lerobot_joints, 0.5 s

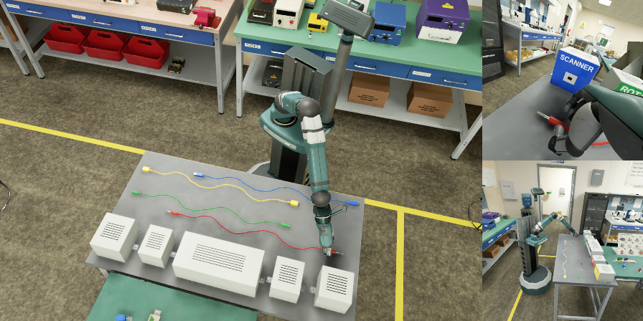R joints -54 46 88 3 34, 448 581 870, -16 35 -92, 89 46 2, 15, tips 17 26 106, 17 68 108, 6 44 74. Torso joints 581. Base. Camera 1216 769 2369, -45 -41 -79, -68 73 0
{"j1.pos": -53.7, "j2.pos": 45.8, "j3.pos": 88.0, "j4.pos": 2.7, "j5.pos": 33.6, "grip.pos": 16, "thumb_x.pos": 16.9, "thumb_y.pos": 25.6, "thumb_z.pos": 106.5, "index_x.pos": 17.4, "index_y.pos": 67.7, "index_z.pos": 107.6, "middle_x.pos": 6.2, "middle_y.pos": 43.8, "middle_z.pos": 74.0, "t1.pos": 580.7, "forward.pos": 0.0, "left.pos": 0.0, "turn_left.pos": 0.0}

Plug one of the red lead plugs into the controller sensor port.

{"j1.pos": -54.0, "j2.pos": 48.7, "j3.pos": 85.9, "j4.pos": 3.5, "j5.pos": 33.4, "grip.pos": 16, "thumb_x.pos": 16.9, "thumb_y.pos": 25.4, "thumb_z.pos": 106.5, "index_x.pos": 17.4, "index_y.pos": 67.8, "index_z.pos": 107.7, "middle_x.pos": 6.2, "middle_y.pos": 43.8, "middle_z.pos": 74.1, "t1.pos": 580.7, "forward.pos": -0.3, "left.pos": 0.0, "turn_left.pos": 0.0}
